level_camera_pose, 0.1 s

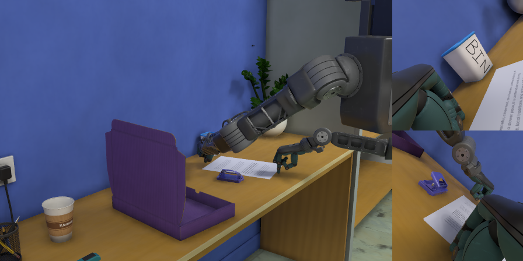R 340 606 1770, -33 94 6, -92 -34 18, 0, tips 21 44 81, 17 49 125, 6 43 74, -10 40 66. L 39 609 1912, -11 90 43, 19 44 -88, 0, tips 21 -44 80, 17 -51 126, 6 -43 74, -10 -40 66. Base. Camera 1374, 0 24 97, 100 1 0
R585652692467594506408466518000t500500500i500500500m500500500r500500500 L510652728489590543519544412000t500500500i500500500m500500500r500500500 B500500500

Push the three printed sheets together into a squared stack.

R581652686467594506408466518000i500499499 L506652721490590543519544412000i500503499r500499500
